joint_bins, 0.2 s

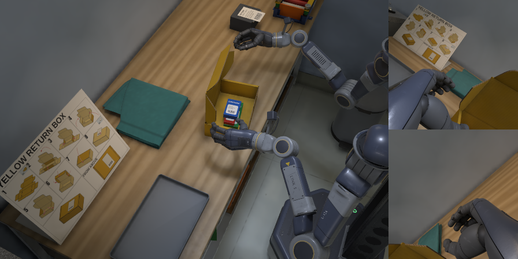R joints 43 27 -26 89 64 -46 38, 631 -254 986, 54 82 -18, 84 -55 0, 23, tips 15 28 124, 21 66 125, 4 66 125, -12 67 122, -28 69 109. L joints 69 46 -99 124 -7 -57 127, 522 130 973, 65 -64 -41, -72 -69 -6, 73, tips 15 -2 124, 21 -91 125, 4 -91 126, -12 -92 122, -27 -91 109. Torso joints 523. Base. Camera 250 909 2008, 28 -54 -79, -90 -44 -1

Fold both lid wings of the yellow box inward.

128 128 128 128 128 128 128 62 128 128 128 128 128 128 128 128 128 128 128 128 128 128 128 143 106 123 123 100 144 144 197 128 128 128 128 128 128 128 128 128 128 128 128 128 128 128 128 128 128 128
